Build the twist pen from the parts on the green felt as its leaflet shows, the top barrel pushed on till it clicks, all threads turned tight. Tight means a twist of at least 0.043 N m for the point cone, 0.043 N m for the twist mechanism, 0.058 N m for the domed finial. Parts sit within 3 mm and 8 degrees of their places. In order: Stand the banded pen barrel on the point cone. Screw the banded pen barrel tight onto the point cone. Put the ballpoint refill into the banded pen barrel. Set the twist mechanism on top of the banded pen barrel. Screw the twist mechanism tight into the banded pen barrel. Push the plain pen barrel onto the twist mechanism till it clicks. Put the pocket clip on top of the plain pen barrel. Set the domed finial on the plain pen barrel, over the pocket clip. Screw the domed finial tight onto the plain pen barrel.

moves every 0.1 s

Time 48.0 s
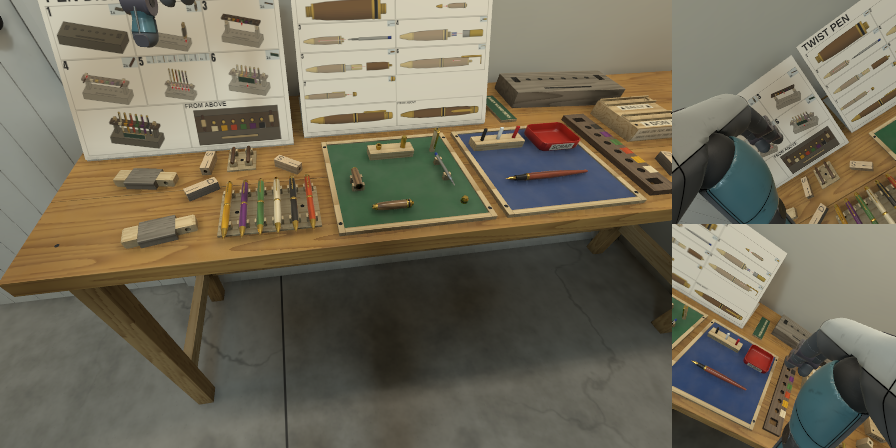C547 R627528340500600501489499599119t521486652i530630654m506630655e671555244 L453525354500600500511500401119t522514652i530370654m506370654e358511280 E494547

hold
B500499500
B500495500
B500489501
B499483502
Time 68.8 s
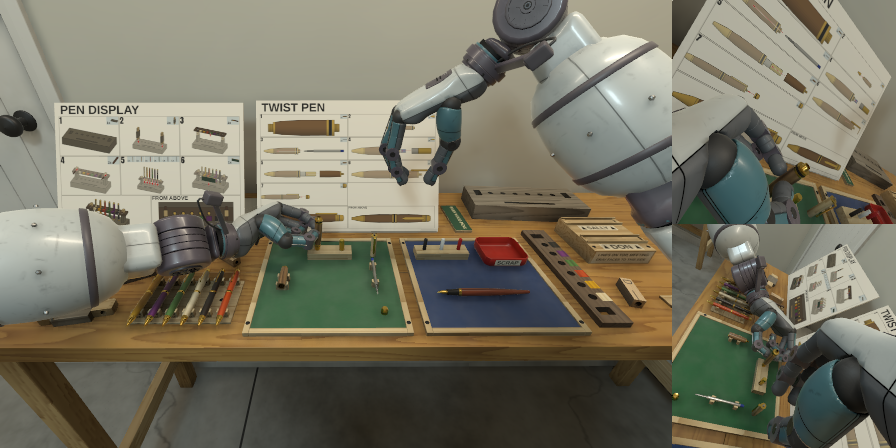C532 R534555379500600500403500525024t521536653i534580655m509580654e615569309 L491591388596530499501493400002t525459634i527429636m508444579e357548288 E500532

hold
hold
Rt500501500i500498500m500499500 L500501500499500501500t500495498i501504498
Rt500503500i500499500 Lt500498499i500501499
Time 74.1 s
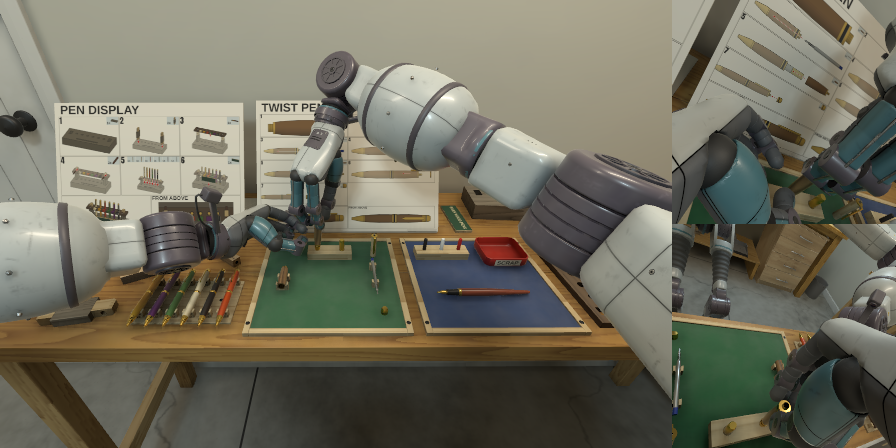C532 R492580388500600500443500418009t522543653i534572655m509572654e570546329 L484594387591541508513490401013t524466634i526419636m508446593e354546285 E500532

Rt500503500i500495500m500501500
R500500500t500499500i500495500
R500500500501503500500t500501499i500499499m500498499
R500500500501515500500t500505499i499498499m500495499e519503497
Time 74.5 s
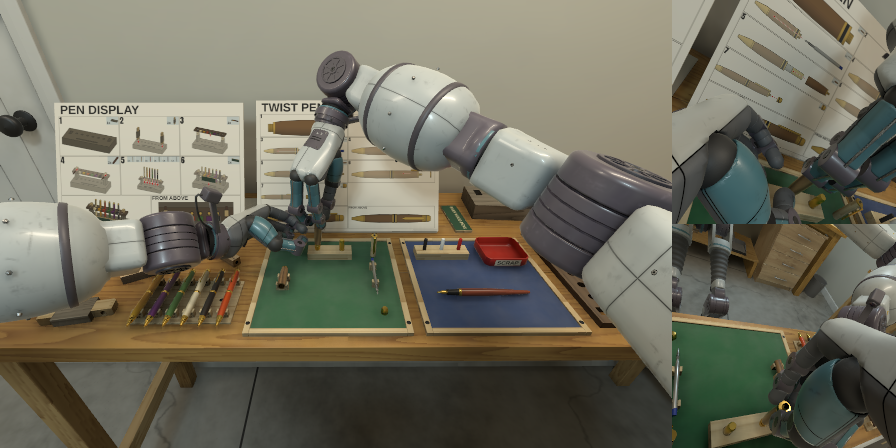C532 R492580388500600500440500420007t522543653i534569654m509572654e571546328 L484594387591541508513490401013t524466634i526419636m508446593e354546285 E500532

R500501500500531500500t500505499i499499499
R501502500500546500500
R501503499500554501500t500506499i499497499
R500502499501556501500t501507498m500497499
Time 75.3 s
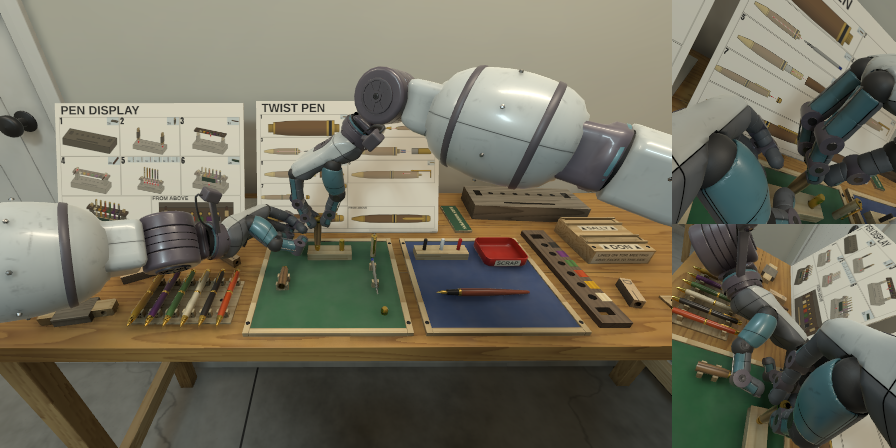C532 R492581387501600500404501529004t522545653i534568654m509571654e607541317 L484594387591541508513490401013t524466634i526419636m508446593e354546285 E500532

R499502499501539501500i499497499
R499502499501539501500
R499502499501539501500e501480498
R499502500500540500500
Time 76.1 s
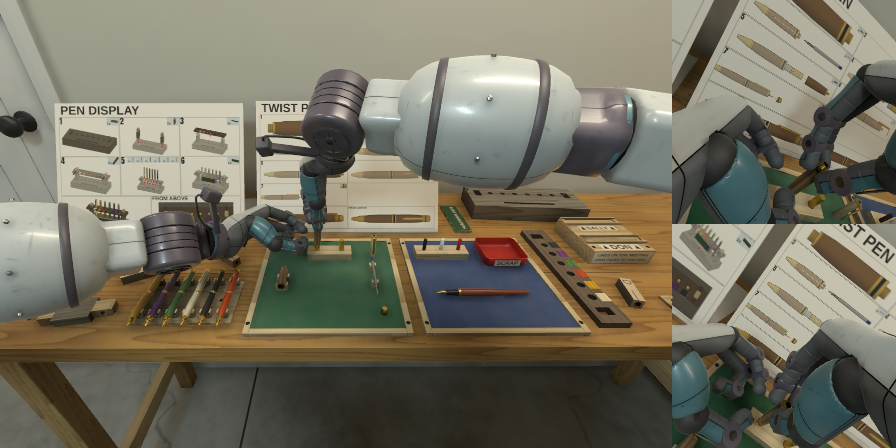C532 R491582387499600500485500599004t522545652i534568654m509570654e603527318 L484594387591541508513490401013t524466634i526419636m508446593e354546285 E500532

R498503500500558499500
R498502501500561498500e439492520
R498503500500562498500e433478516
R498504500500563497500e425454508
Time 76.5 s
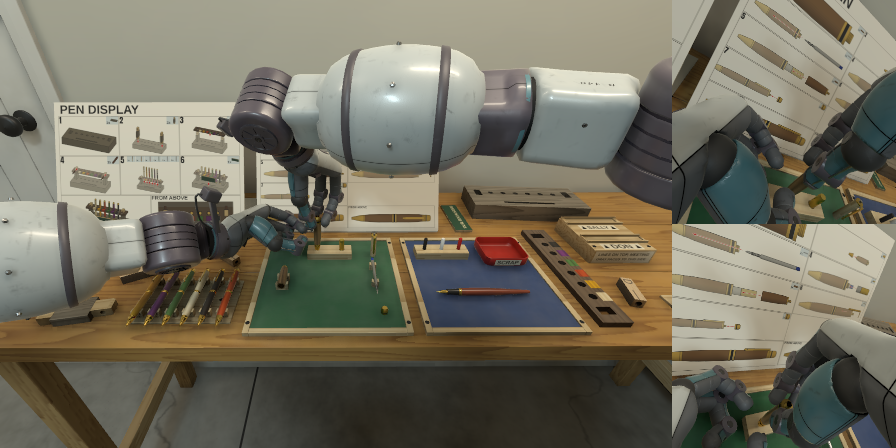C532 R491582387498600500570502572004t522545652i534568654m509570654e582522325 L484594387591541508513490401013t524466634i526419636m508446593e354545284 E500532

R499502500500560497500e427448501
R499500501500551497500e438460497
R500501501500537498500e458484499
R500500501500520499500
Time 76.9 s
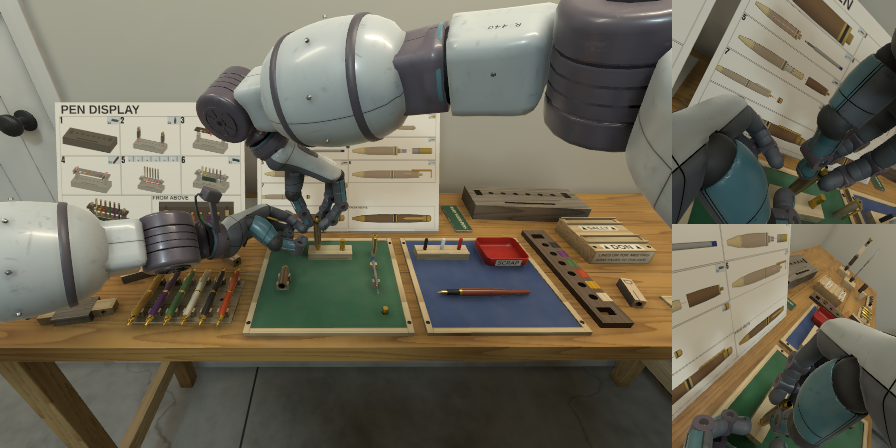C532 R491582387500600500599500517004t522545652i534568654m509570654e559507325 L484594387591541508513490401013t524466634i526419636m508446593e354546285 E500532

hold
Ri499498499m499494497
hold
Rt500506498i500499500m500496498
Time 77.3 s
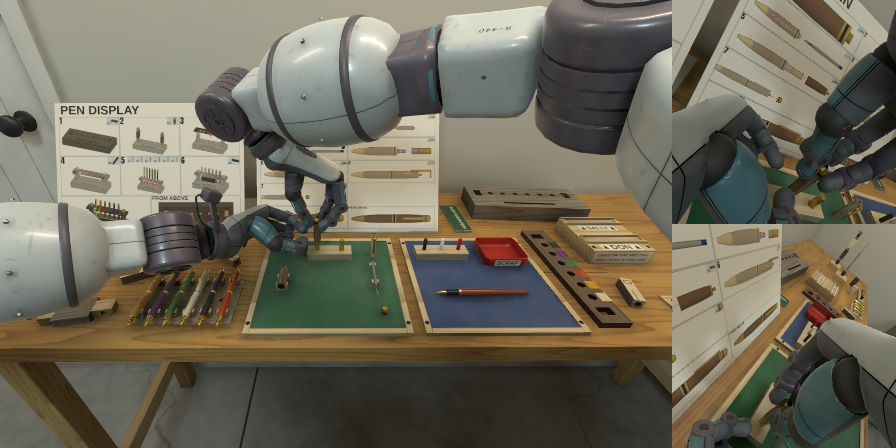C532 R491582387500600500599500514004t522545652i533568654m509570654e557508325 L484594387591541508513490401013t524466634i526419636m508446593e354546285 E500532

Rt500502499i500499500m500498499
Rt500499500i500499500m501500500
Ri500500499m500501500
Ri500501500m500501500
Rt500499500i500502500m500501500
Rt500498500i500503500m500503500
Rt500494500i500508500m500507500
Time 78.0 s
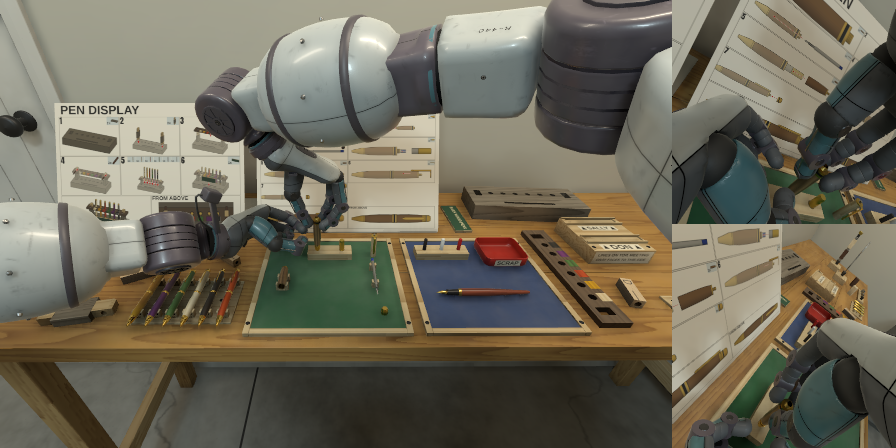C532 R491582387500600500599500514008t522543653i534570654m509572654e557508325 L484594387591541508513490401013t524466634i526419636m508446593e354546285 E500532

Rm500507500
Rt499497501i500505501m500504501
R500500500500499500500i500502501
R500499500500489500500
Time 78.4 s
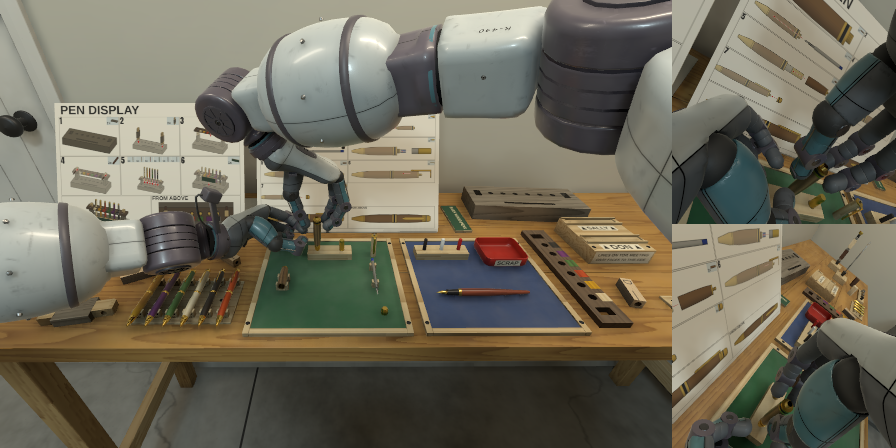C532 R490583387500600500599500515021t521537653i534578655m509579655e557508325 L484594387591541508513490401013t524466634i526419636m508446593e354546285 E500532

R501499500500474500500m500499500e519487495
R501498499500458500500
R502497498500446500500e550483488
R502496498500439501500
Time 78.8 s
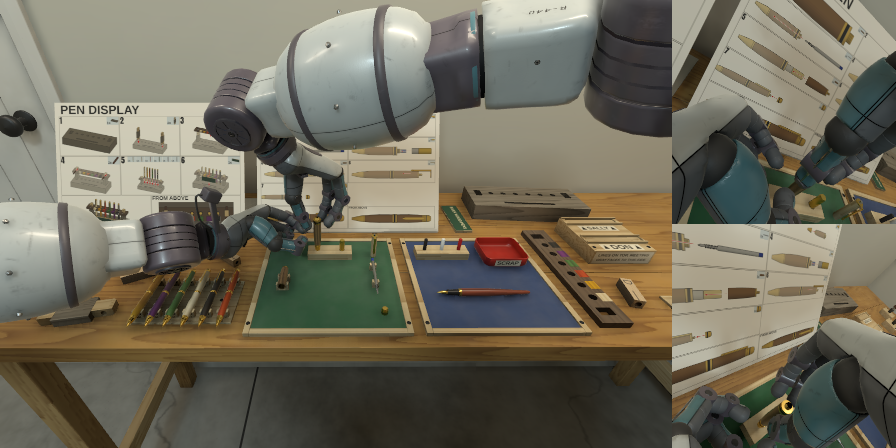C532 R491582387501600500579499561020t521538654i534578655m509578655e569502322 L484594387591541508513490401013t524466634i526419636m508446593e354546285 E500532

R502496498499438501500e566496484
R502497499499439501500e565503483
R502498499500441501500
R502499500500446502500e554514484
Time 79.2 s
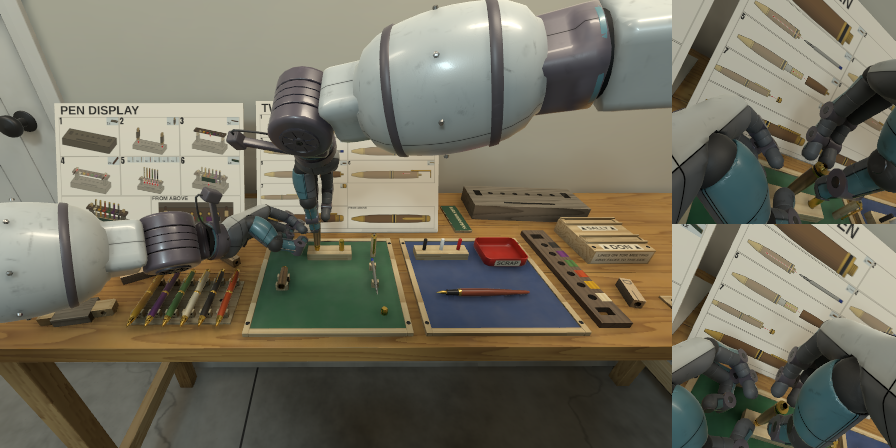C532 R491581386502600500507500600020t521538654i534578655m509578655e593503316 L484594387591541508513490401013t524466634i526419636m508446593e354546285 E500532

R502500500500452502500e541511486
R501499501500457502500e530509489
R501499500499460502500
R501500501499462502500
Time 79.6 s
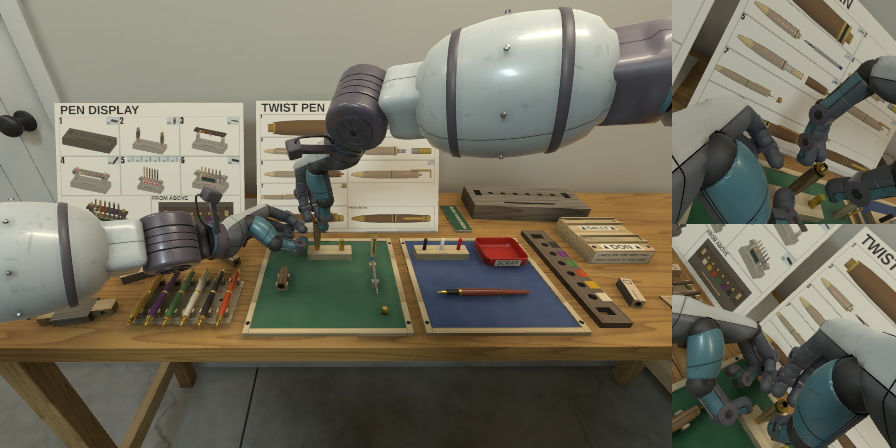C532 R492580386501600500448501585020t521538654i534578655m509578655e606507312 L484594387591541508513490401013t524466634i526419636m508446593e354546285 E500532

R501501501499464501500
R500501502499464501500e509540506
R500500501499463501500e504553509
R501501501499463501500
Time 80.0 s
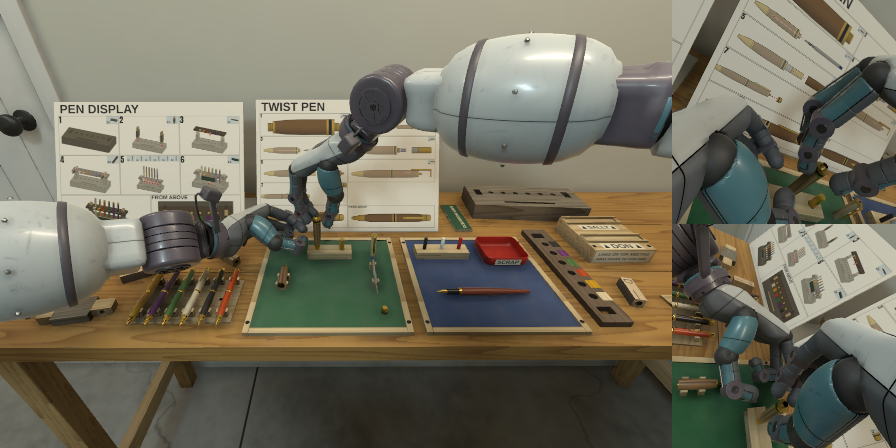C532 R492580386501600501417501555020t521538654i534578655m509578655e610522314 L484593387591541508513490401013t524466634i526419636m508446593e354545285 E500532

R500500501499462501500
R499501501498460501500
R499501501498456500500
R499500501499453500500e457517520
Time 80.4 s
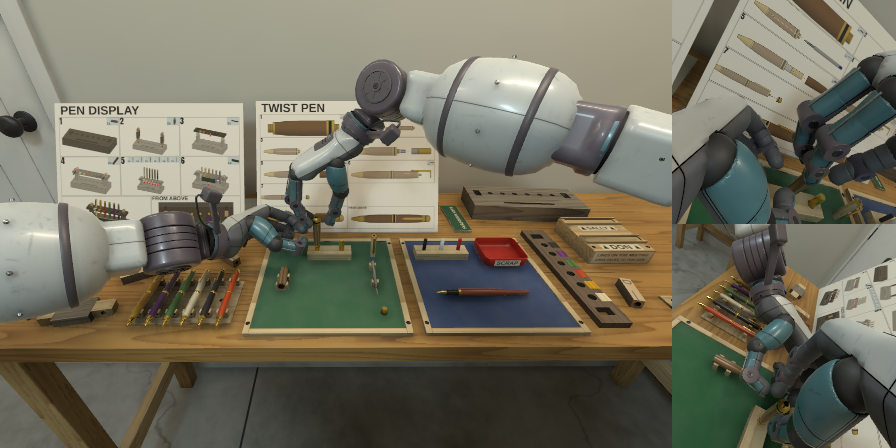C532 R492580387500600501400500505020t521538654i534578655m509578655e602536319 L484594387591541508513490401013t524466634i526419636m508446593e354546285 E500532

R498500501499448500500
R498500501499445499500e436501521
R497500500499449499500e436493518
R498499500499459499500
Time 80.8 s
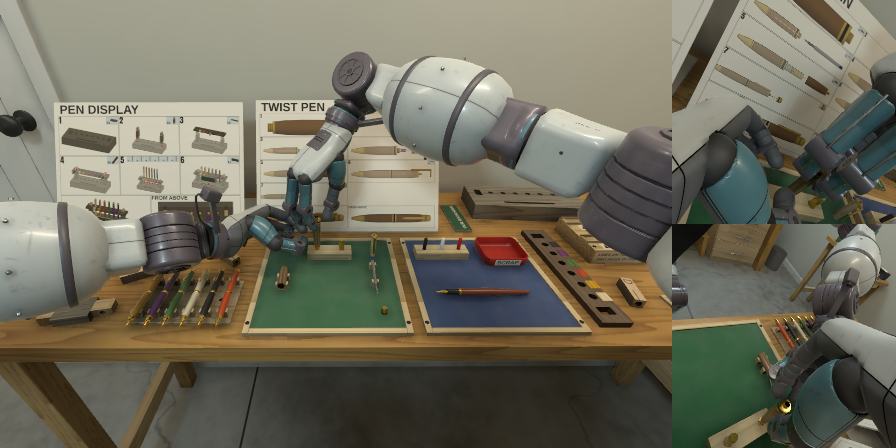C532 R492580387499600501427500432020t521538654i534578655m509578655e581538326 L484594387591541508513490401013t524466634i526419636m508446593e354545284 E500532

R499499500499476499500
R500500500499490498500
hold
hold
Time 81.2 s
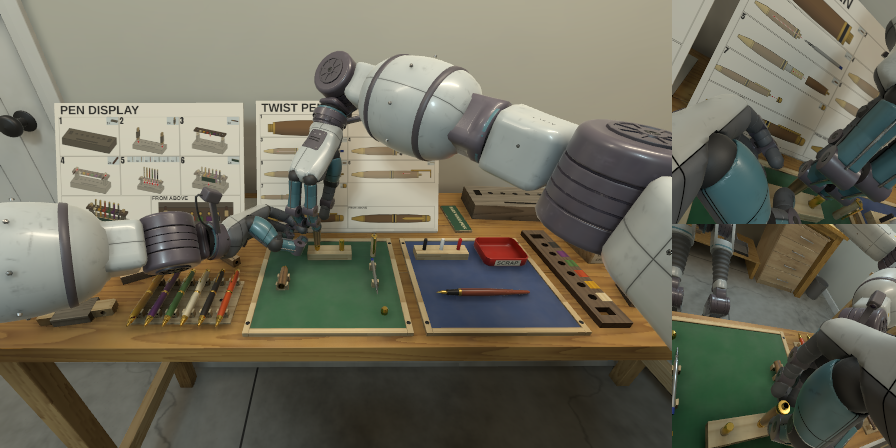C532 R491580387499600500443500418020t521538654i534578655m509578655e572537328 L484594387591541508513490401013t524466634i526419636m508446593e354546285 E500532

hold
Rt500505500i500496500m500495500
R500501500t500506500i500494500m500494500
Rt500506500i500494500m500494500
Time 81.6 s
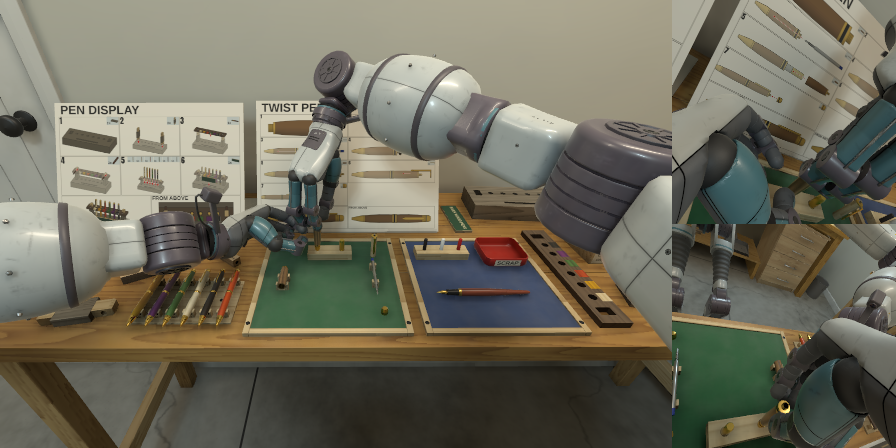C532 R492580387500600500443500418013t521541654i534575655m509574655e572537328 L484594387591541508513490401013t524466634i526419636m508446593e354546285 E500532

Rt500506500i500494500m500494500
Rt500506500i500494500m500498500
Rt500501499i500494499m500500499
Rt500505498i499498499m500496498
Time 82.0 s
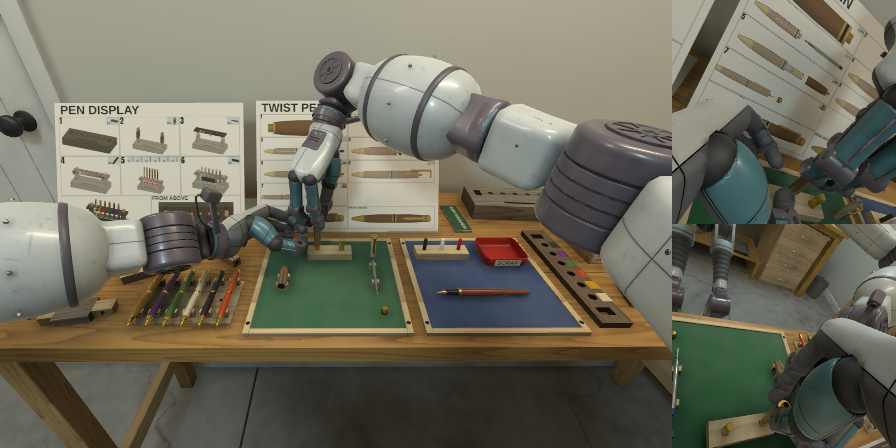C532 R492581387500600500443500418006t521545654i534569655m509572656e572537328 L484594387591541508513490401013t524466634i526419636m508446593e354546285 E500532

R501501500500502500500t501509497i499498499m500493498
R501501500500514500500t501510497i499498499m499494498e519499496
R501501500500529500500
R502501499501545500500t501510497i499496498e556499487
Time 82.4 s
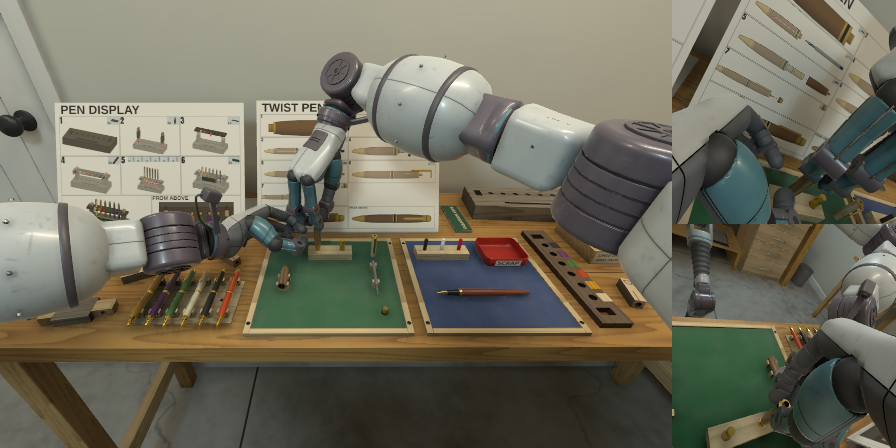C532 R492581387501600500429501430003t522546653i534569655m509570655e578537327 L484594387591541508513490401013t524466634i526419636m508446593e354546285 E500532

R502502499501554501500t501511497i499495498m500494498
R501502499501554501500t501511497m500494498e561491479
R500502499501550502500
R499502499501546502500i498494498m500494497e542479480
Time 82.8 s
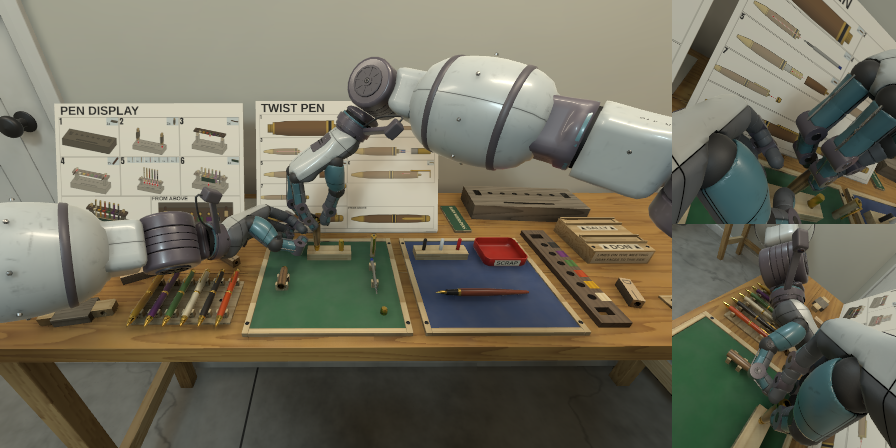C532 R492581387502600500400502493002t522547653i534569655m509569655e600534320 L484594387591541508513490401013t524466634i526419636m508446593e354546285 E500532

R500503499501542502500
R500502499501539501500e522470485
R500502499501537501500
R499502499501537501500e506465490
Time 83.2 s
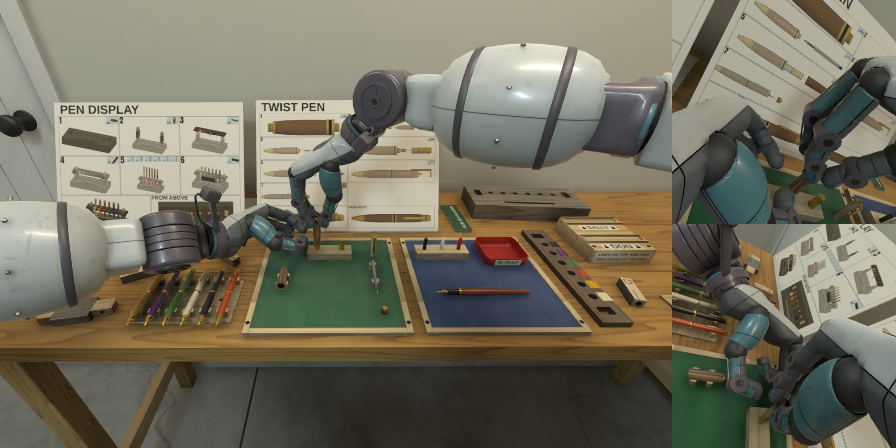C532 R492581387501600500412501547002t522546653i534569655m509569654e609522314 L484593387591541508513490401013t524466634i526419636m508446593e354545285 E500532

R499503499501536500500
R499503499501536500500e496482498
R499503499501537500500e494499503
R499503500500540500500
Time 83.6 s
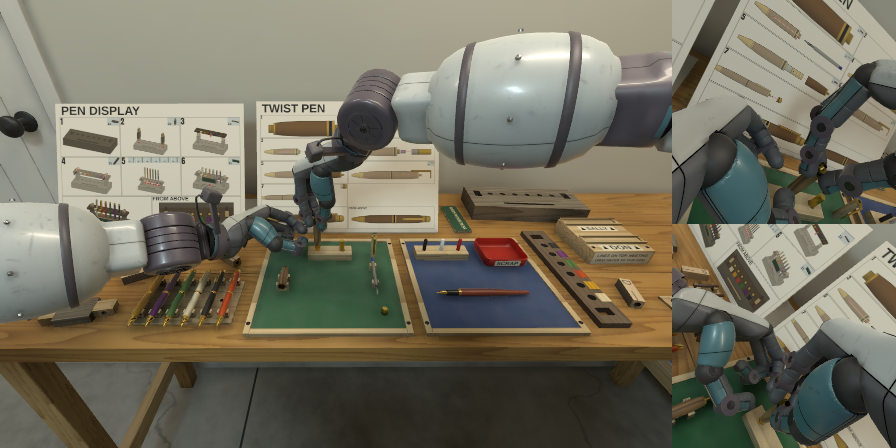C532 R491582386500600500445500583002t522546653i534569654m509569654e608515313 L484594388591541508513490401013t524466634i526419636m508446593e354546285 E500532

R499503500500542500500
R498502500501545499500
R498503499501550499500e458485514
R498503500500556498500e444483517
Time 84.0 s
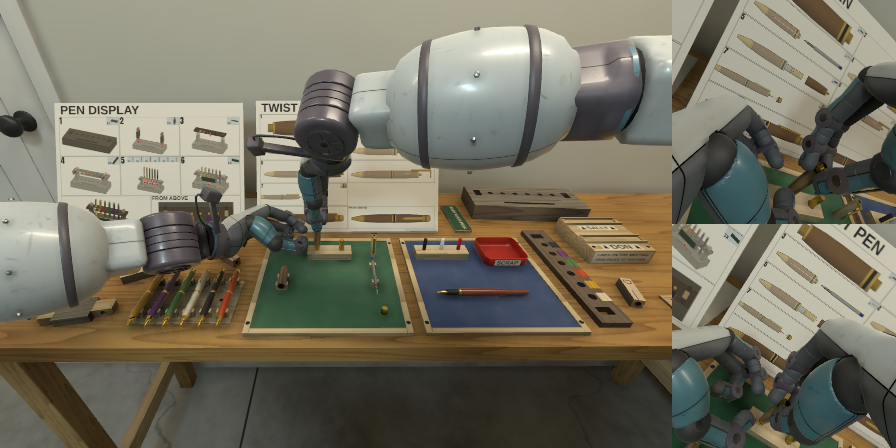C532 R491582386499600500503500600002t522546653i534569654m509569654e597511317 L484594387591541508513490401013t524466634i526419636m508446593e354545285 E500532

R498503501500560498500
R497504501500562498500e433498518
R498504501500562498500e434505516
R498504500500560498500t500511496m500496498e436498510
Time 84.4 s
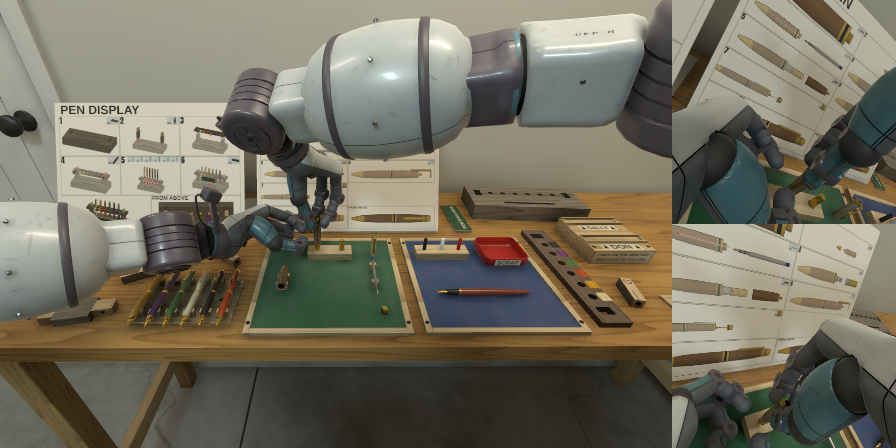C532 R491582386498600500569501572002t522546653i534569654m509569654e574509324 L484594387591541508513490401013t524466634i526419636m508446593e354546285 E500532

R499504500500551498500e443492505
R499503500500539498500e455487500
R499502500499521498500
R500502500499508499500
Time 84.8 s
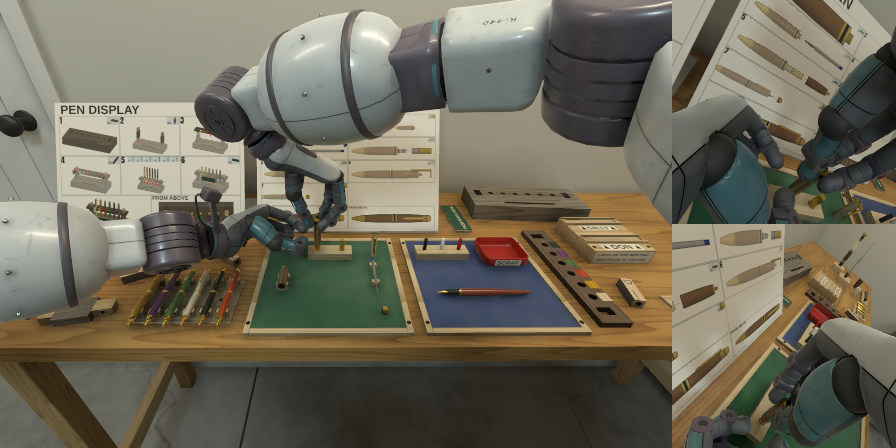C532 R490582387500600501599500515002t521547653i534569655m509569654e557506324 L484594387591541508513490401013t524466634i526419636m508446593e354545285 E500532

hold
hold
Rt500510497i499495498m500496499
Rt500504499i499498499m500498500
Rt500499500i500501500m500500499
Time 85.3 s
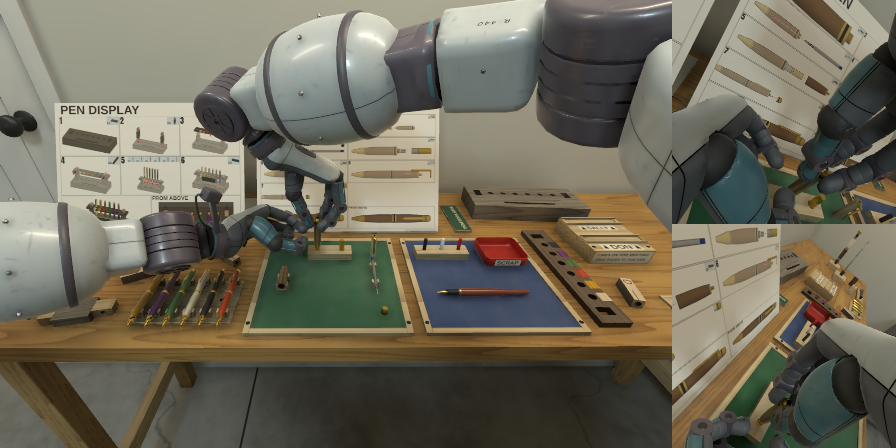C532 R490582387500600500599500514003t521546653i534569654m509569654e557506325 L484594387591541508513490401013t524466634i526419636m508446593e354546285 E500532

Rm500501500
Rt500499500i500501500m500501500
Rm500501500
Rt500499500i500502500m500502500
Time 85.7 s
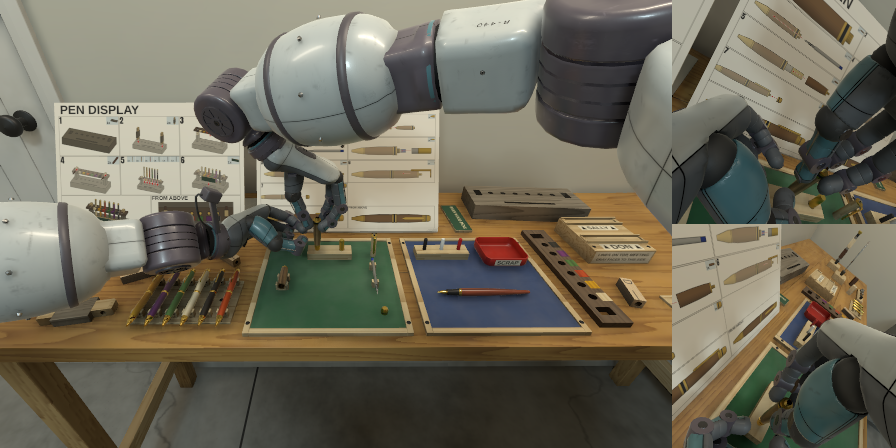C532 R490583386500600500599500514007t521544653i534571655m509571654e556506324 L484594387591541508513490401013t524466634i526419636m508446593e354545285 E500532

Rt500494500i500506500m500506500
Rt501492500i500509500m500509500
Rt501495500i499506500
Rm500503500
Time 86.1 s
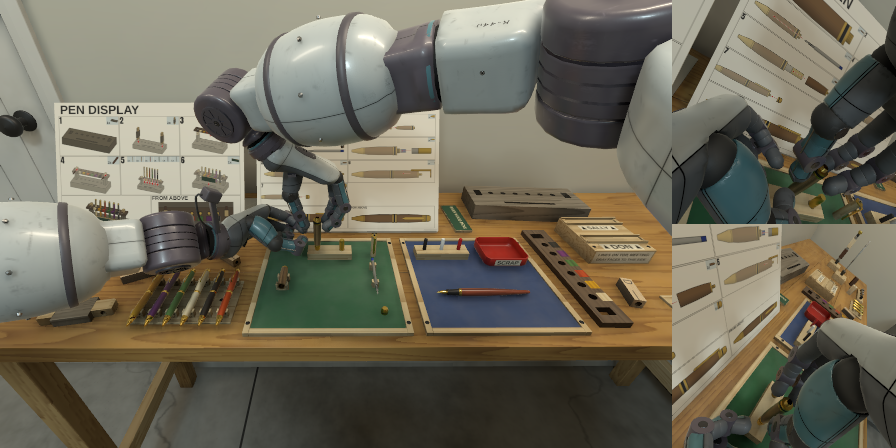C532 R490583386500600500599500514021t521537653i534579655m509579654e556506324 L484594387591541508513490401013t524466634i526419636m508446593e354545285 E500532

Ri500499500
Rm500499500
R500500500500490500500
R500499500500475500500e517487495
R501497499500459500500
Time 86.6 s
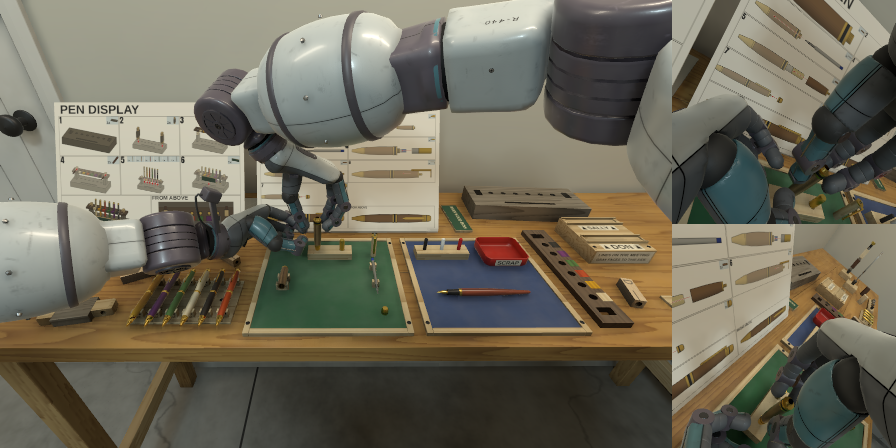C532 R490583386500600500596500529021t522537653i534578655m509579654e559504324 L484594387591541508513490401013t524466634i526419636m508446593e354545284 E500532

R502496498500447501500e548483489
R503497498500440501500e560489487
R503497499500438501500
R503497499500439501500e565504484
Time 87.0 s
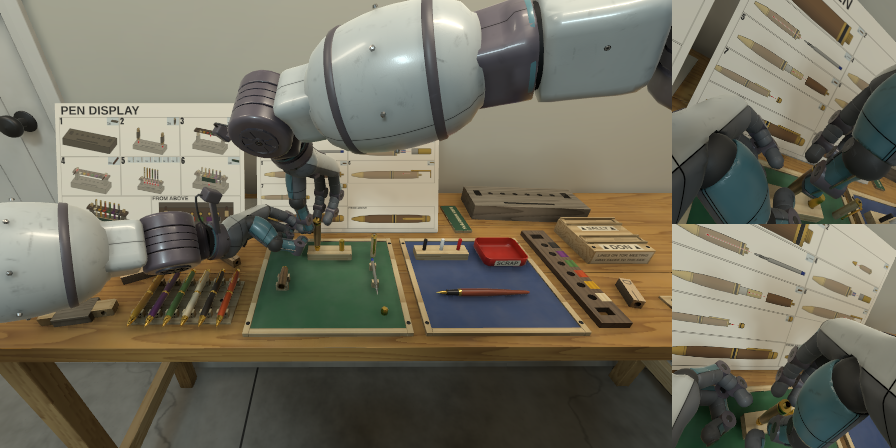C532 R491582386501600500557500582021t522537653i534578655m509579654e580500319 L484594387591541508513490401013t524466634i526419636m508446593e354546285 E500532

R502498500500441501500
R502498500500446501500e555513484
R502499500499453502500e542510486
R502499500499458502500e531509489
